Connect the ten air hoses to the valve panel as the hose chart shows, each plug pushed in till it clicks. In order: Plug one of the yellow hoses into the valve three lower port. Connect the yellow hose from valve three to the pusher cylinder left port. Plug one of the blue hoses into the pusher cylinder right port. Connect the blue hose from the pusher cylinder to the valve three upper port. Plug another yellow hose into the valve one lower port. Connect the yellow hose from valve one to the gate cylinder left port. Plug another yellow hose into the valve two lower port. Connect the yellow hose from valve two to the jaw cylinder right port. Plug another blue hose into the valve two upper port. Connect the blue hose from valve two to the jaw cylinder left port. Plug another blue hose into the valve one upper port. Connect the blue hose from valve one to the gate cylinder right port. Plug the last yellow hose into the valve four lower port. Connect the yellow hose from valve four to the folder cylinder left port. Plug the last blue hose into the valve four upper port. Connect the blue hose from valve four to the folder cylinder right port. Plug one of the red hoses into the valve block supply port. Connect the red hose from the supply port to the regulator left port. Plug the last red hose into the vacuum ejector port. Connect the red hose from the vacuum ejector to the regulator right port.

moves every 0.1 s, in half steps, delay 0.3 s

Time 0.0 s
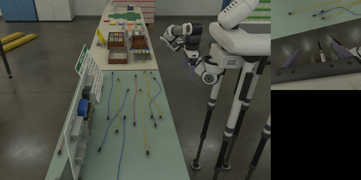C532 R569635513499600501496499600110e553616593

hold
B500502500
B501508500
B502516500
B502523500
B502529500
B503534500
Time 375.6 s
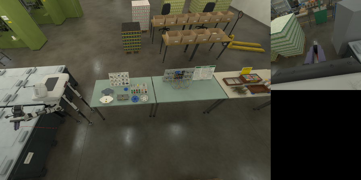C554 R166776320508544411400500491012e115829371

B555500500
B548500500
B541500500
B532500500
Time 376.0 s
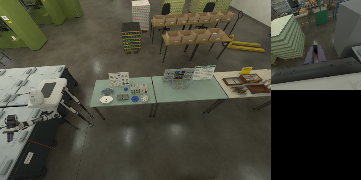C554 R169776292508544411400500491012e118829344

B522500500
B512500500
B505500501
B504500505
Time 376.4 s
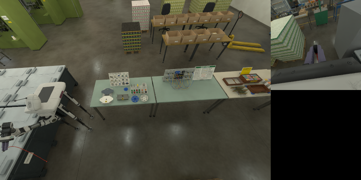C554 R170777275508544411400500491012e119829329

B509500511
B515500518
B521501525
B526501531
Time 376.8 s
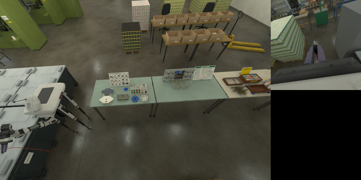C554 R173776273510544411401500489012e122829326

B531501536
B536501542
B540501548
B544502553
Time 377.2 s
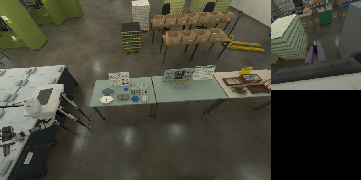C554 R188776265517544412402500482012e135829313

B548503557
B552503562
B555503566
B557504569
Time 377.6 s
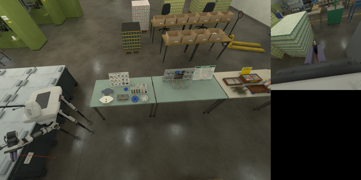C554 R223776253532544416406500465012e160829292

B560504572
B563504576
B565505578
B566505579
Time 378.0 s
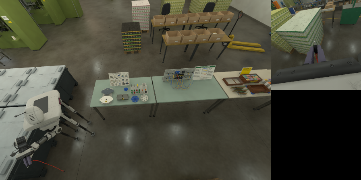C554 R262776248546544423414500448012e198829273

B567505581
B568505582
B568505582
B567505581
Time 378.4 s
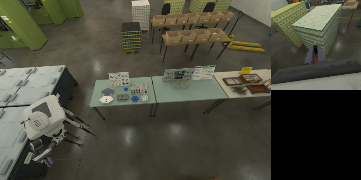C554 R320776253565544438431500427012e246829260

B567505581
B566505580
B565505578
B563505575
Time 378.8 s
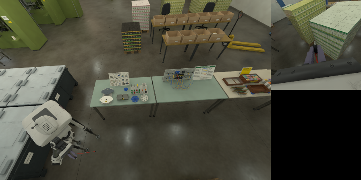C554 R364776268577544454449500414012e297829260

B560504572
B557503569
B554503566
B551503562
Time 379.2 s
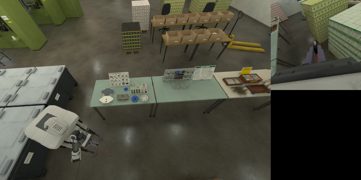C554 R408776295586544473470500405012e343829271

B548503558
B544502553
B540502547
B535501542
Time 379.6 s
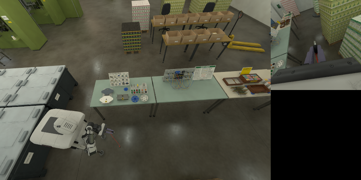C554 R438776325589544491490500401012e378829288

B530501536
B525500530
B520500524
B515500518
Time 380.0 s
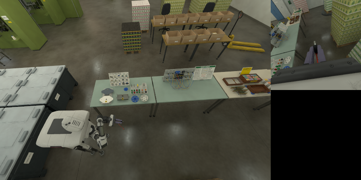C554 R456776349590544503504500400012e400829303

B510500512
hold
hold
hold
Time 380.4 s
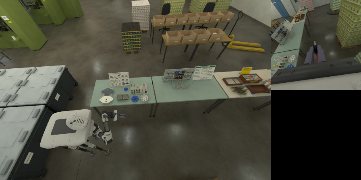C554 R463776362589544510511500401012e409829311

hold
hold
hold
hold
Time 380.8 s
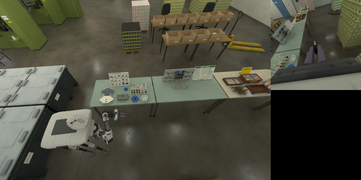C554 R463776362589544510511500401012e409829311

hold
R496500523500494498500
R489500549501488496500
R484500576501484496500
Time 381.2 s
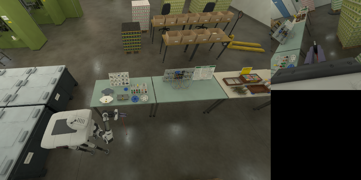C554 R463776362589544510511500401012e409829311

R481500593501480496500
R479498604501476494500e515496538
R479500604503476493500
R478500602503476493500
